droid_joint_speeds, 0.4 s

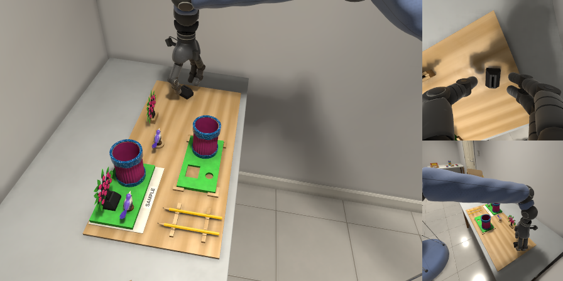R joints 104 20 -134 48 -68 35 -140, 1033 -357 821, -1 0 -100, -17 -98 0, 63, tips 0 -43 177, 15 42 179, -15 42 179. Torso joints 572. Base. Camera 569 408 1469, 28 -63 -72, -88 -47 7

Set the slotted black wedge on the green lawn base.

[-0.06, 0.00, 0.01, -0.01, 0.05, -0.03, 0.02, 0.70, 0.000, 0.018, 0.000, 0.000, -0.017, 0.000, 0.000, -0.017, 0.000, 0.000, 0.000, 0.000, 0.000]
